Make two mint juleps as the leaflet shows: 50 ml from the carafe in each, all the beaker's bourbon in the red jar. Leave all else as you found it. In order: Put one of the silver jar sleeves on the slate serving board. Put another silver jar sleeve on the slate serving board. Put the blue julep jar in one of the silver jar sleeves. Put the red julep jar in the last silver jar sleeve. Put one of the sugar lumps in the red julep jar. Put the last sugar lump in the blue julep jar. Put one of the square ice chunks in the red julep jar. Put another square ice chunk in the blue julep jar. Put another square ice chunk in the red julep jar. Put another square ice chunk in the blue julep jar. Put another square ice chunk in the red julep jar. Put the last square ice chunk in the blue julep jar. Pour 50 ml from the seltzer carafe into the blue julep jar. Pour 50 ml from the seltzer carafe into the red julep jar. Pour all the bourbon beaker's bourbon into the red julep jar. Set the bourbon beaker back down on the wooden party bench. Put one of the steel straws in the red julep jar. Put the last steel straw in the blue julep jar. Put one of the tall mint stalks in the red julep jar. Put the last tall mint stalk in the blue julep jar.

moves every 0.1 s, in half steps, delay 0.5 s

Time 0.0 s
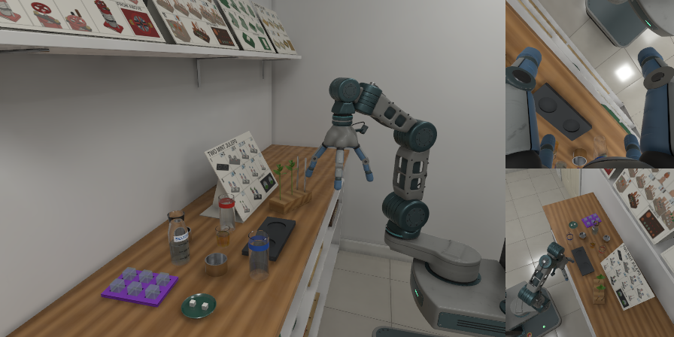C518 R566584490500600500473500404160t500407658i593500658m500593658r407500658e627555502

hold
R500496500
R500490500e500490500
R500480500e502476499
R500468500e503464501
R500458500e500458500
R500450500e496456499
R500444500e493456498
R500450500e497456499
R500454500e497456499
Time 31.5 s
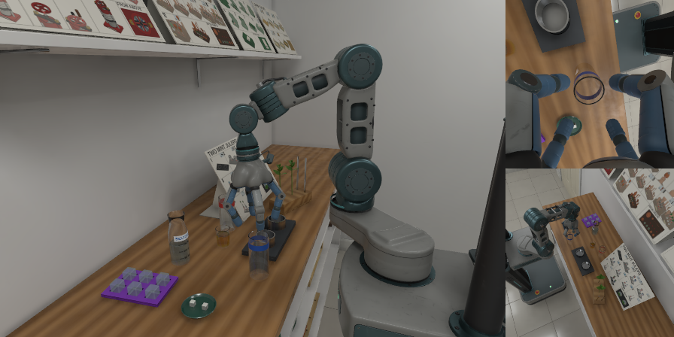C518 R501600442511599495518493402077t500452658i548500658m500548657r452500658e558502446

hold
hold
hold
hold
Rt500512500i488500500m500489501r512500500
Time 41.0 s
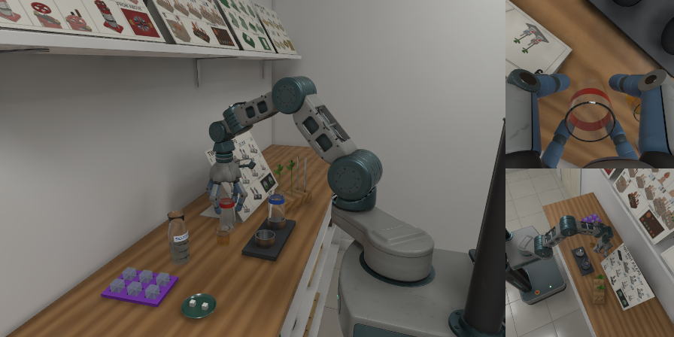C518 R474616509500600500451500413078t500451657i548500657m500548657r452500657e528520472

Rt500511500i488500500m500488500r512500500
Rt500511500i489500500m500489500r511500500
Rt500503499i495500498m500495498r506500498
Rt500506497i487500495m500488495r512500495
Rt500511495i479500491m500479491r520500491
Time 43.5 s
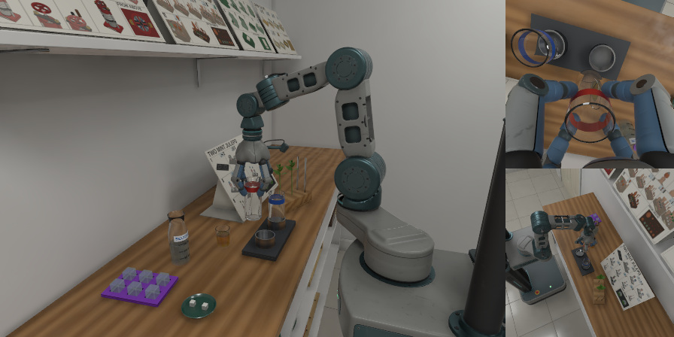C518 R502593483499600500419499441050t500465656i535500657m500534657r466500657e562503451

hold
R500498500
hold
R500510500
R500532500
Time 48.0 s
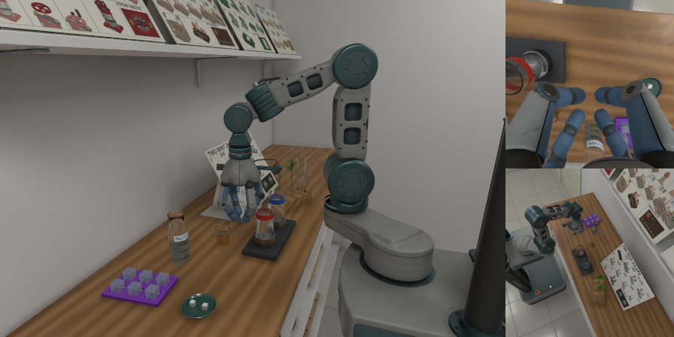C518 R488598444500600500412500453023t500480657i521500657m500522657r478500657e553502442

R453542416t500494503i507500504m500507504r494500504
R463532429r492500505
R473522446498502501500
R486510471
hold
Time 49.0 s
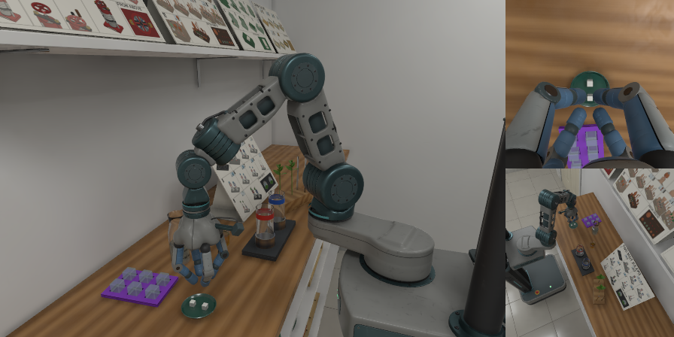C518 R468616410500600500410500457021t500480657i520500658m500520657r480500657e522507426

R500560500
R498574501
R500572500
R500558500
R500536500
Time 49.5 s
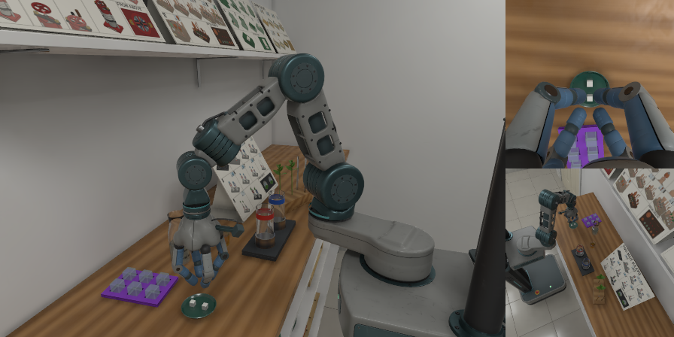C518 R468620410500600500410500457021t500480657i520500657m500520657r480500657e520508426

R501516502
hold
hold
Rt500499500
Rt500505500i495500500m500495500r505500500
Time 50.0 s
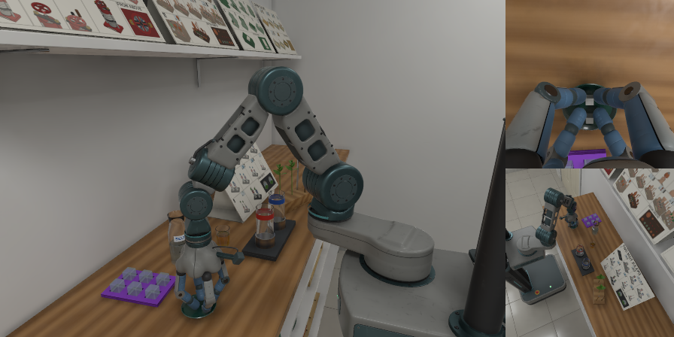C518 R468636410501600500410500457021t500480657i520500657m500520657r480500657e510514422

hold
hold
Rt500501500i495500500m500499500r505500500
Rt500503499i496500498m500495498r504500498
Rt500505497i492500496m500491496r508500496
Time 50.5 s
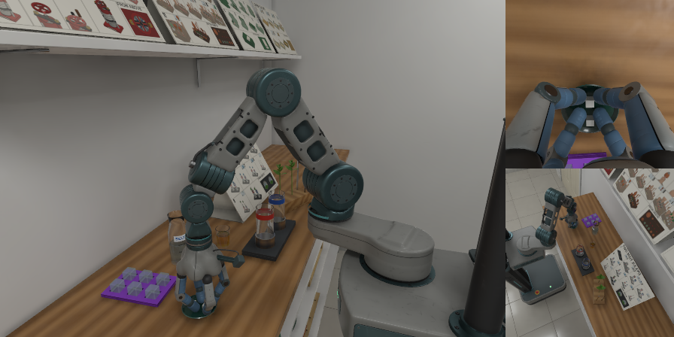C518 R468636410500600500410500457020t500481657i520500657m500519657r481500657e510514422

hold
Rr507500496
Rm500493496
hold
hold
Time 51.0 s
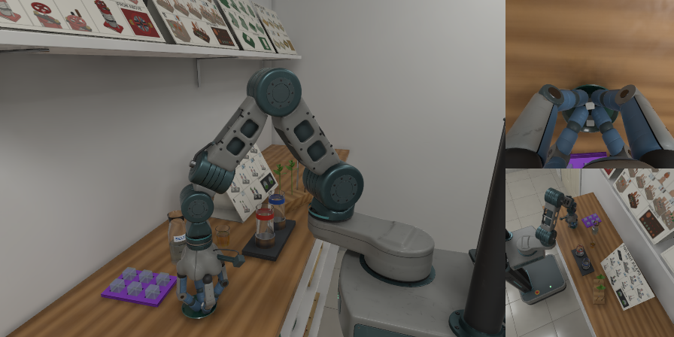C518 R468636410500600500410500457013t500484657i516500658m500516658r484500658e510514423

R500474500
R501446502
R509428516
R519426535
R529430559
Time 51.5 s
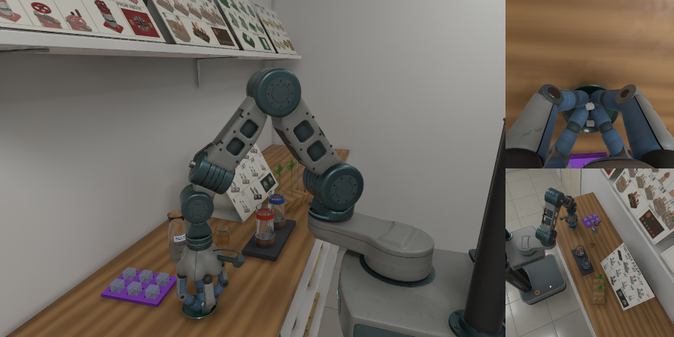C518 R468636410500600500410500457012t500485657i516500657m500516657r485500657e510514423

R538434575
R544438583
R545442585
R545444585
R546444587
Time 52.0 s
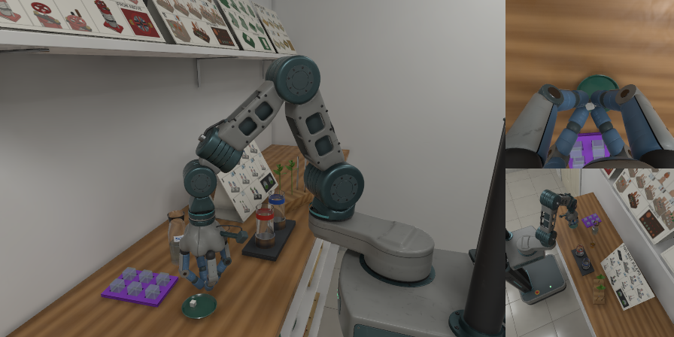C518 R471619417500600500410500457012t500485657i516500657m500516657r485500657e525506429

R547444586
R548446588
R548450588e563500525
R549456590
R552462593
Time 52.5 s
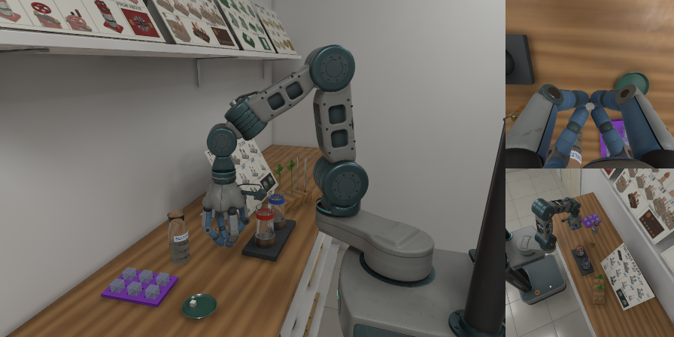C518 R483604439500600499410499457012t500485657i516500657m500516657r485500657e546502440

R552470593
R553484590
R551498585i495500497m500496498
R538520564
R523538540
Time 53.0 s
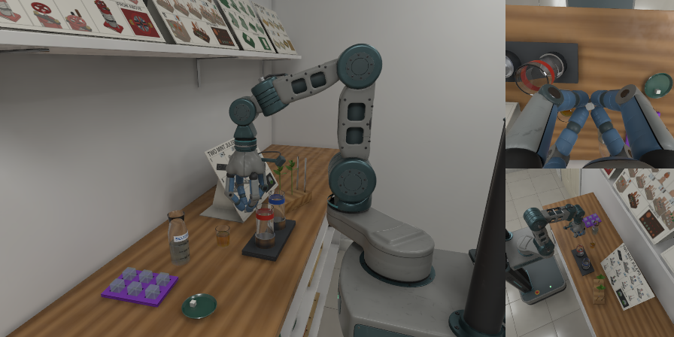C518 R497591462500600499410499457012t500485657i515500657m500516657r485500657e563502445

R510550518t500502500
R502550506
R500532500
R499512498t500502499
hold
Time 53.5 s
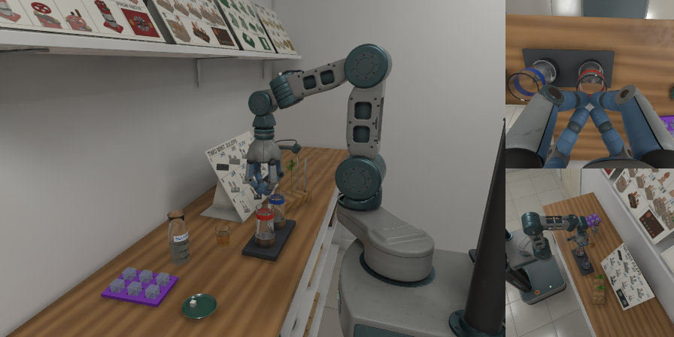C518 R508593481500600499410500457008t500486656i514500656m500514656r486500656e567502449

hold
hold
Rt500501499i498500499m500498499r502500499
Rt500500501i501500500m500501500r499500500
Rt500498500i502500500m500502500r498500500
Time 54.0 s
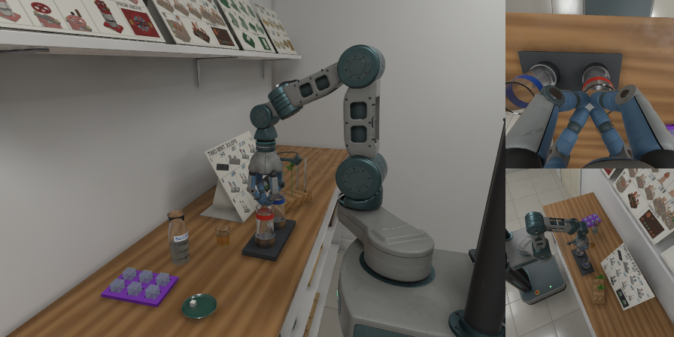C518 R508600481500600500410500457008t500486656i514500656m500514656r486500656e564502450

Rt500496500i504500500m500504500r496500500
Ri503500500
Rt500497500m500502500
Rt500498501i502500501m500502501r498500501
Rt500498501i502500501m500502501r498500501
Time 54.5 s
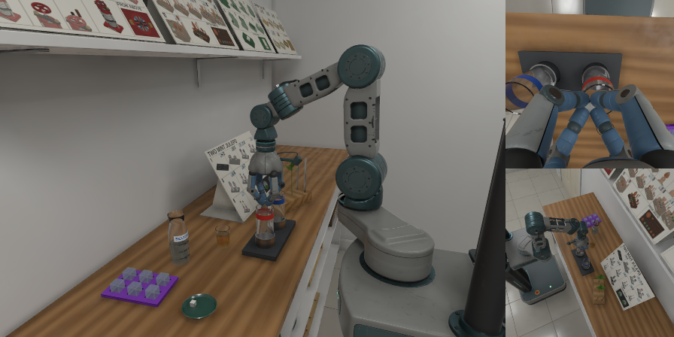C518 R508600481500600500410500457010t500486657i515500656m500515656r485500656e564502450

Ri502500501m500502501r498500501
Rt500499500m500502501r498500501
Rt500499500
Ri501500500
hold
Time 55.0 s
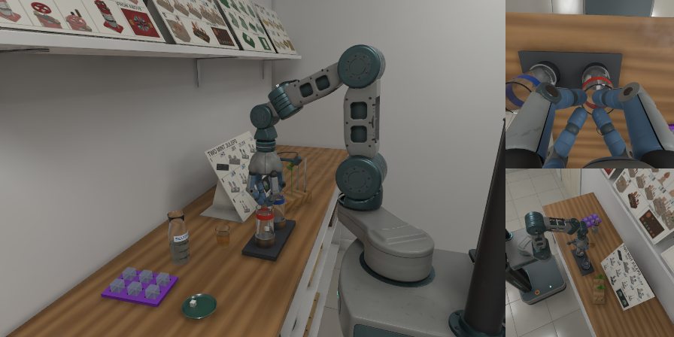C518 R508600481500600500410500457018t500481657i518500657m500518657r482500657e564502450

R500496500
R500480500
R498462494
R488458477
R473466457
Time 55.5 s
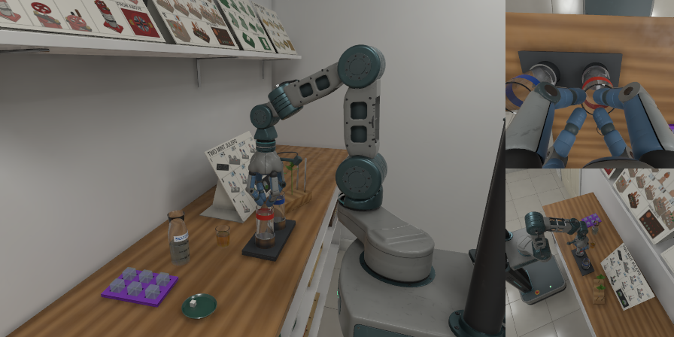C518 R508600481500600500410500457021t500480657i520500657m500520657r480500657e564502450

R459480433
R450490417
R447500410
R445508410
R444514413
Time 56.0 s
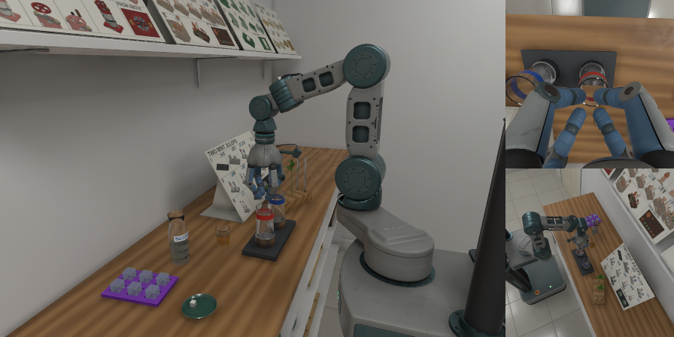C518 R506592477500600500410500457021t500480657i520500657m500520657r480500658e567502447

R442520414
R443528416
R443534418
R445540421
R444544424
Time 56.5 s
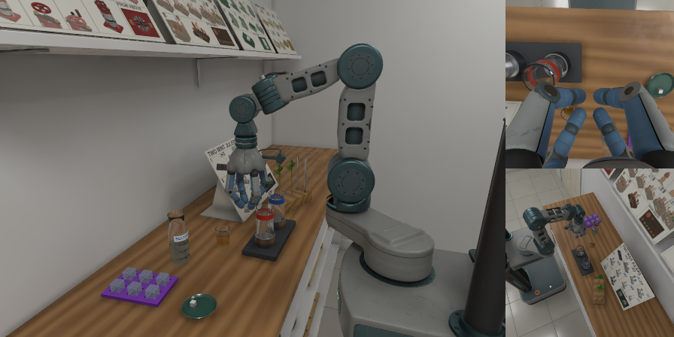C518 R491592454500600500410500457021t500480657i520500657m500520657r480500658e558502443

R445548426
R445552428
R446552429
R450548432e431522466
R459538444e444522471
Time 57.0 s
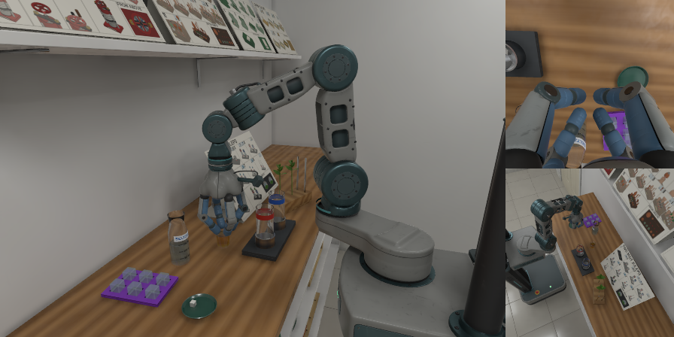C518 R476602433501600500410501457021t500480657i520500657m500520657r480500658e540503437

R469528459
R482514479
R494504492
hold
hold
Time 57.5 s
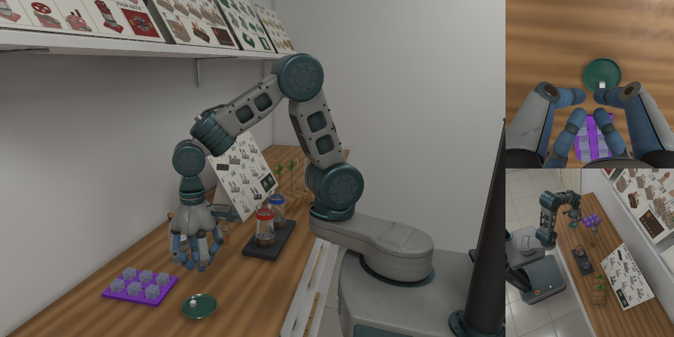C518 R463614416501600500410501457021t500480657i520500657m500520657r480500658e520508428

hold
R501524502
R501550502
R500570500
R500576500
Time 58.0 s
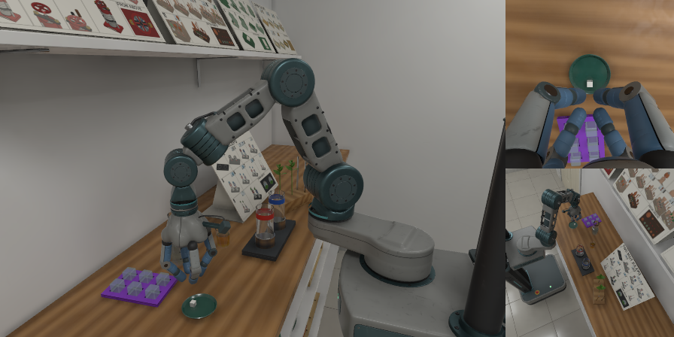C518 R461616413500600500410500457021t500480657i520500657m500520657r480500658e518509426

R502566499
R500550500
R500526500
hold
hold
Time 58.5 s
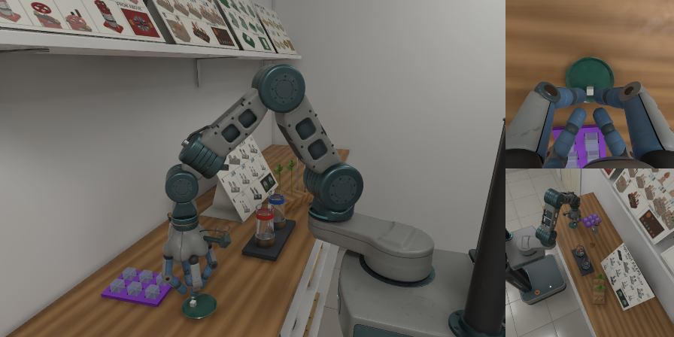C518 R461629413501600500410500457021t500480657i520500657m500520657r480500658e510513425

Rr499500500
hold
Rt500505500i496500500m500495500r505500500
Rr505500500
Rt500505500i496500500
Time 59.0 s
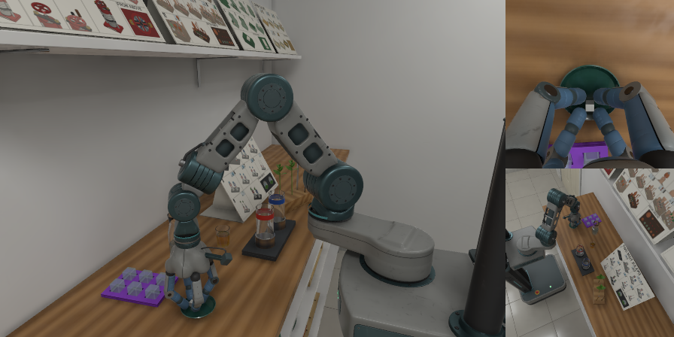C518 R461636413500600500410500457021t500480657i520500657m500520657r480500657e506516423

Rt500501500i496500500m500499500r505500500
Rt500502499i498500499m500497499r503500499
Rt500505497i493500496m500492496r507500496
Rm500491496r507500496
hold
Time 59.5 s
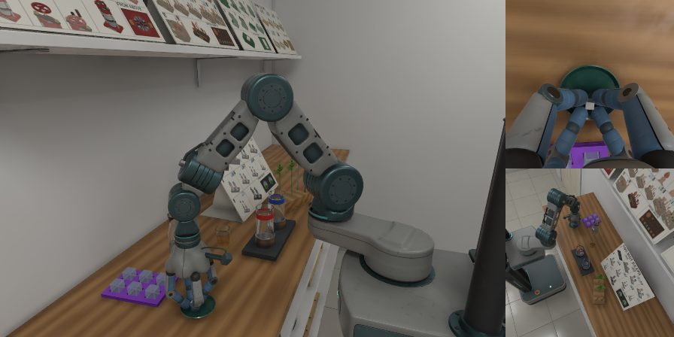C518 R461636413500600500410500457014t500483658i517500657m500517658r483500658e507516424

hold
R500478500
R501456502
R508452514
R517460530
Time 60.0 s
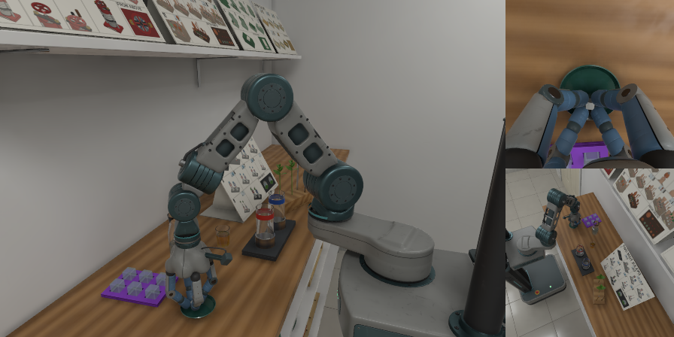C518 R461636413500600500410500457012t500485657i516500657m500516657r484500657e507516424

R527460554
R539454571
R546452583
R547452586
R546454589
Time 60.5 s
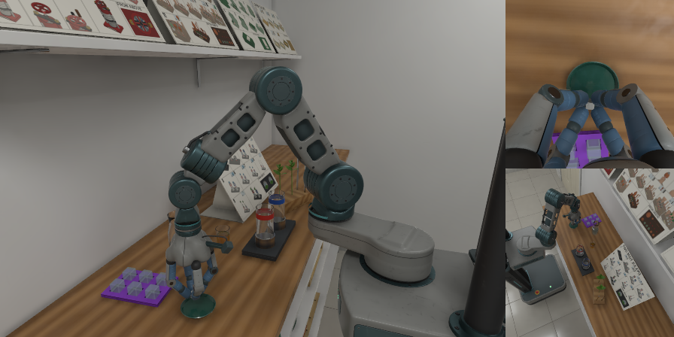C518 R462627415500600500410500457012t500485657i516500657m500516657r484500657e513512426

R546454589
R548454588
R547454586
R547452586
R546452587
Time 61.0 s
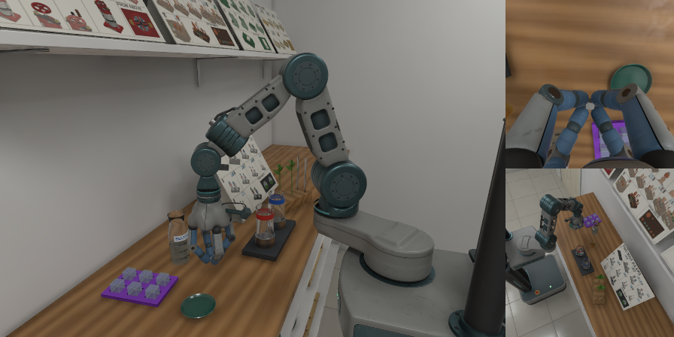C518 R474615436500600499410499457012t500485657i516500657m500516657r484500657e531505438

R546450587
R547450586e552498521
R549454586e548498521
R551458585
R554466586
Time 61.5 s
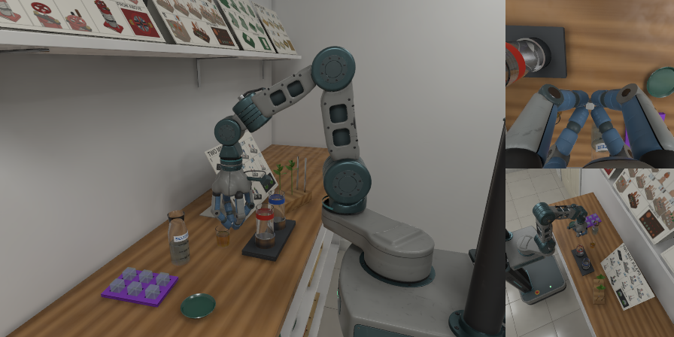C518 R487602459500600499410499457012t500485657i516500657m500516657r484500657e549503445

R557474589
R561482592
R561490592502500499500
R559502588
R554512581
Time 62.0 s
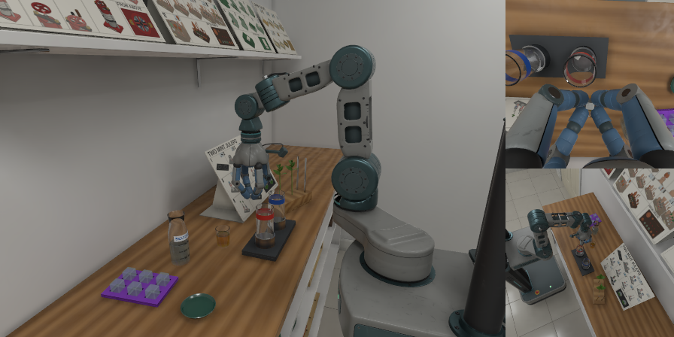C518 R500591482500600499410500457012t500485657i516500657m500516657r484500657e561502450

R542526563
R527538538
R512548519
R504548505
R500532500
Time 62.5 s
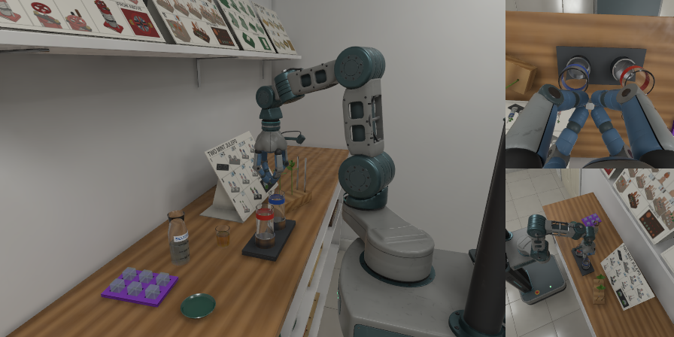C518 R516589505500600499410500457012t500485657i516500657m500516657r484500657e565503457

Rt500504499i494500498m500492496r507500496
hold
hold
Rt500502499i497500498m500496498r504500498
Rt500500499i500500499m500501500r500500501
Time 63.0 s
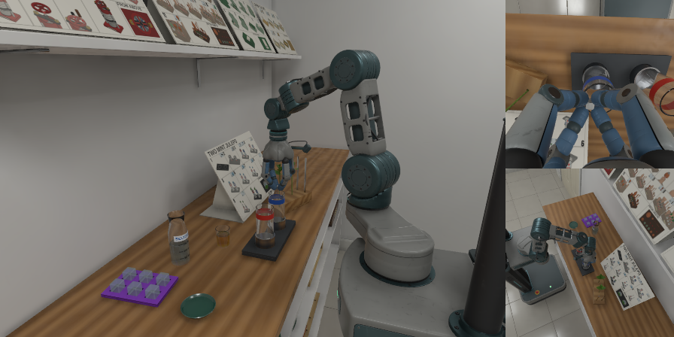C518 R520600510500600500410500457012t500485657i516500657m500516657r484500657e563504461

Rt500498499i502500499m500502500r498500500
Rt500497500i503500500m500503500r497500500
Rt500497500
Rm500502500r497500500
Rm500502500
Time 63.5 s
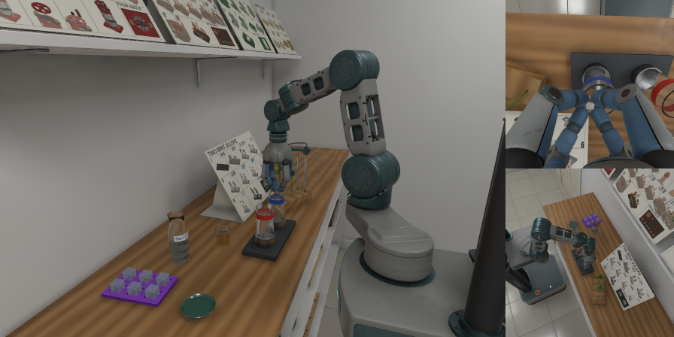C518 R520600510500600500410500457013t500484657i517500657m500517657r484500657e563504461

Rt500499500
hold
hold
hold
hold
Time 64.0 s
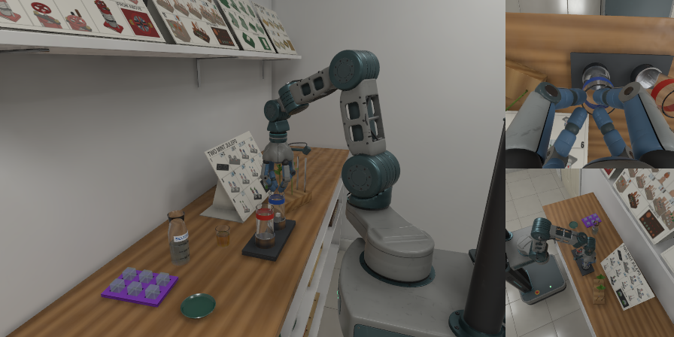C518 R520600510500600500410500457020t500481657i520500657m500520658r480500657e563504461

hold
R499480498t500495500i505500500m500504500r495500500
R494458492500502500500
R478448473500504500500m500504500
R457454451498508501500
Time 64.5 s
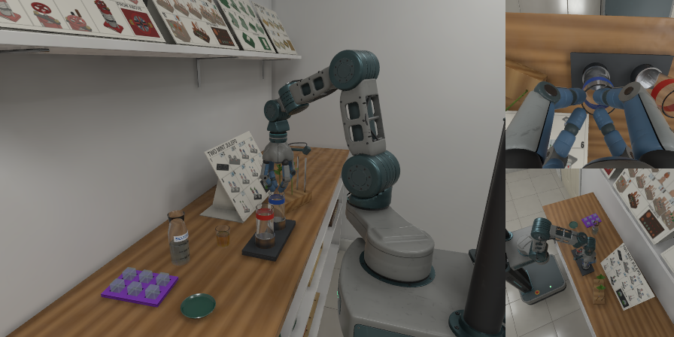C518 R520600510500600500410500457022t500480657i520500657m500521657r480500657e563504461

R441466432498512501500
R434476421498514501500
R431488414498514501500
R431500414498516501500e475500482
R429512415498516501500e469500487
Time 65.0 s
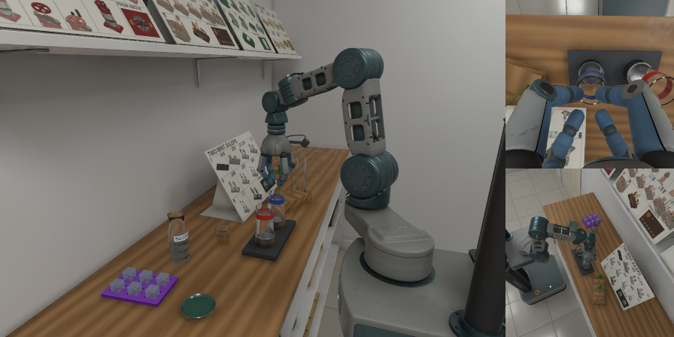C518 R515591505500600500409500460030t500475657i524500657m500525658r475500657e564503457

R430518417498516501500e462502488
R430524417498518501500
R431528419499518503500
R432532420499518503500
R432534420499520503500
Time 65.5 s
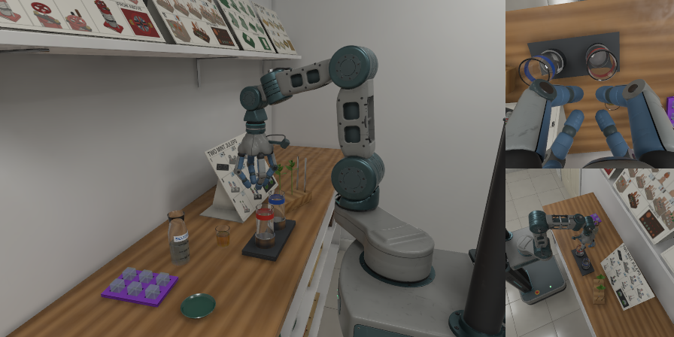C518 R497589483499600500404499473031t500475657i524500657m500525658r475500657e558503450

R431536420498520501500
R430536423499520503500
R429538426499520503500
R428538426497520503500
R425538430497520503500
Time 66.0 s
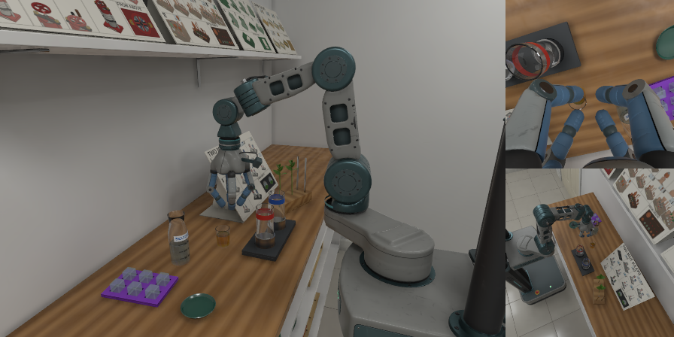C518 R478596462498600499401498490031t500475657i525500657m500525658r475500657e544503446

R421538436499520503500
R415538447502520504500
R412534461500520504500
R422524479499516503500
R439512495499512503500
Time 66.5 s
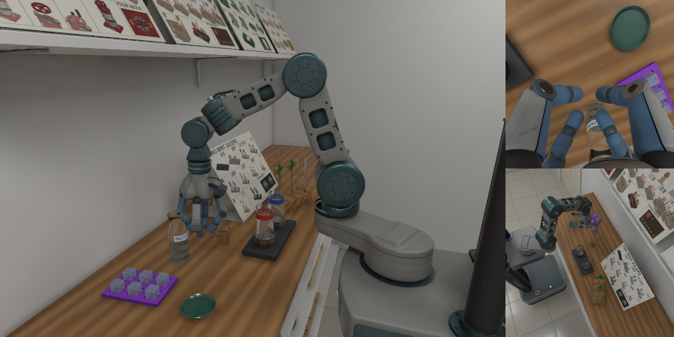C518 R459606443497600498400497508031t500475657i525500657m500525658r475500657e525507439

R466504501
R490500502501502502500
hold
hold
hold
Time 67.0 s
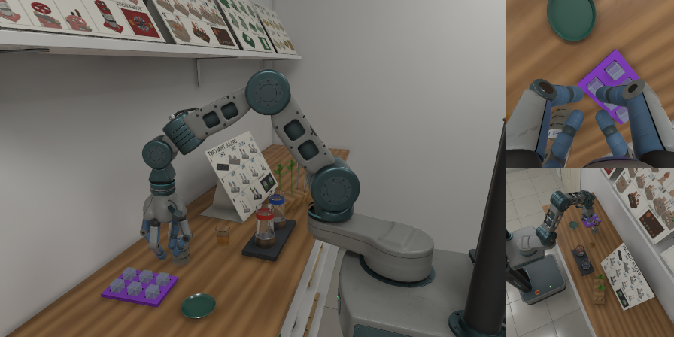C518 R439614434496600499403496524031t500475657i525500657m500525658r475500657e506515433

R498526501
R496552502
R494572501
R496574500
R498564501
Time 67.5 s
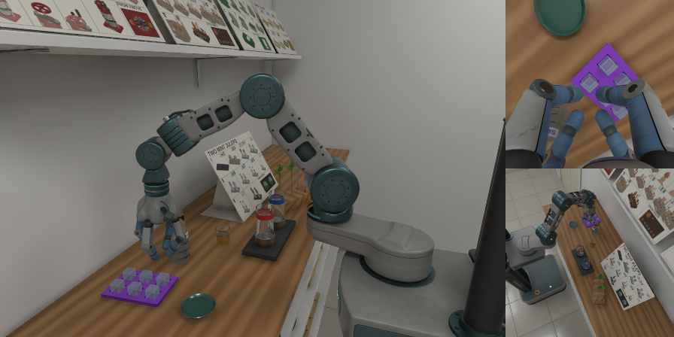C518 R437614434495600499403496525031t500475657i525500657m500525658r475500657e505516433

R500548500
R500526500
hold
hold
hold
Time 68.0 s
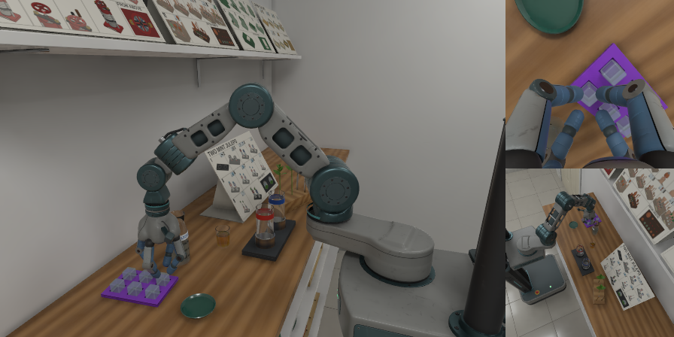C518 R436630434496600499403496525031t500475657i525500657m500525658r475500657e497522433

Rt500504500i496500500m500495500r505500500
hold
Rt500504500m500495500r505500500
Ri499500500r501500500
Rt500502499i496500498m500495498r505500498
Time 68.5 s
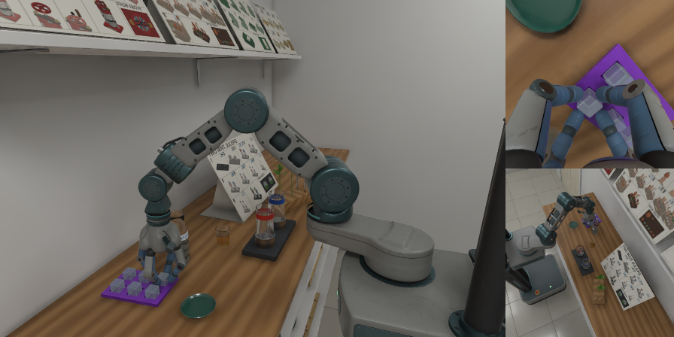C518 R436633434495600499403496525031t500475657i525500657m500525658r475500657e496524433

Rt500505497i491500496m500490495r509500495
Rt500507496i488500494m500487493r513500493
Rm500488494r512500494
Rr511500495
Ri489500495
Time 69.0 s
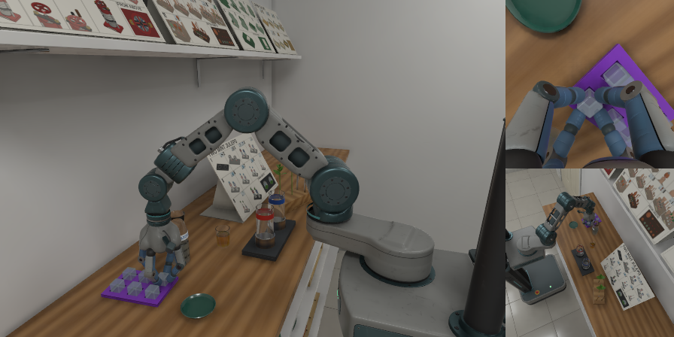C518 R436633434495600499403496525024t500478657i522500657m500522658r478500658e496524433

hold
hold
R500476500
R504450498
R521434493500502500500
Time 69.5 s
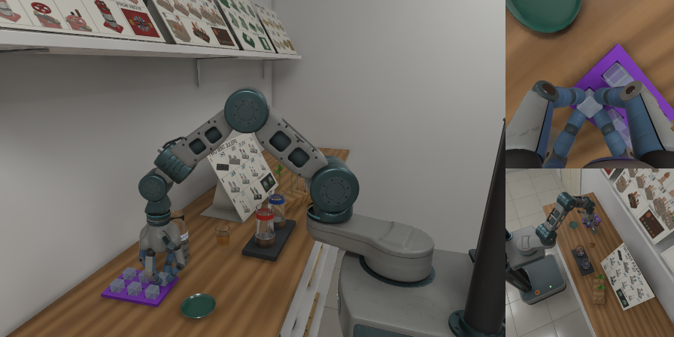C518 R436633434495600499403496525022t500479656i521500657m500520657r480500657e496524433

R542432491
R564428497499502498500
R577424508501504497500
R583426526501504497500e594456523
R583432541500504496500
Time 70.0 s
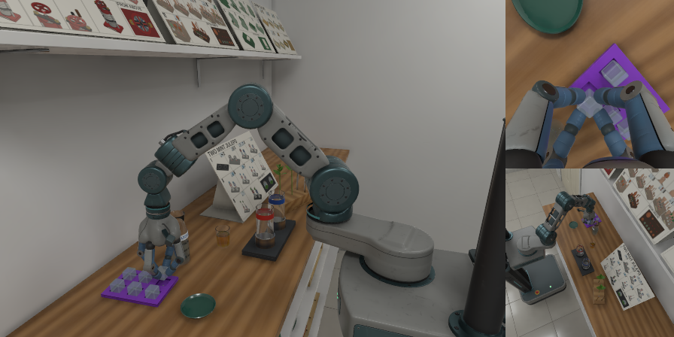C518 R438625434495600499403495525022t500479656i521500657m500520657r480500657e501519433

R583438556498504496500
R579442562498504496500
R578448567500504496500
R579452573500504496500
R580458575500504496500
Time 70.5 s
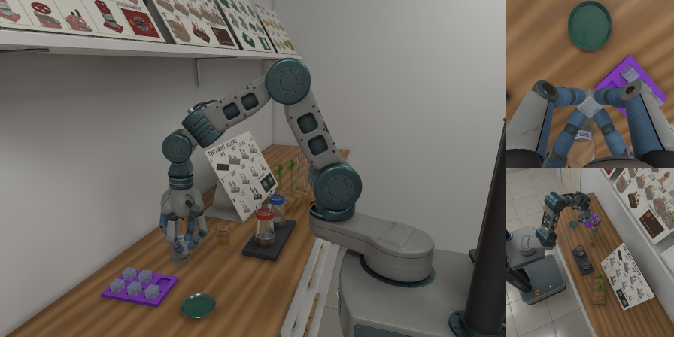C518 R457606437495600500404496528022t500479656i521500657m500520657r480500657e523507436

R582464576500504496500
R584474575500504496500
R588482574501504497500
R589492571501504497500
R586504565501504497500
